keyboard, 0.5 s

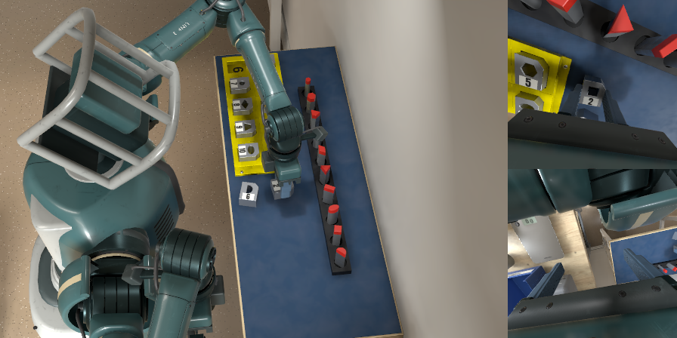R -95 1125 524, 0 100 0, -11 0 99, 110. L 53 1420 985, -1 100 0, 23 0 -97, 38. Base. Camera 1429, -1 81 59, 100 1 0

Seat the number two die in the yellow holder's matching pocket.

L> a1 r28 w8 x9
